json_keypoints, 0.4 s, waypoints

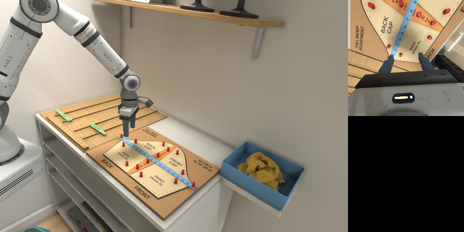R 403 -337 135, 0 -1 -100, -98 -18 0, 68. Base. Camera -355 -787 665, 85 28 -45, 36 -93 10
{"arm": {"points": [402.7, -336.3, 255.4, 446.5, -329.2, 135.4, 359.6, -345.1, 135.3]}, "base": [0.0, 0.0, 0.000]}

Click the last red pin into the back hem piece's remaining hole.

{"arm": {"points": [369.2, -404.8, 327.0, 418.5, -396.6, 206.9, 319.8, -414.6, 207.1]}, "base": [-0.1, 0.0, 0.000]}
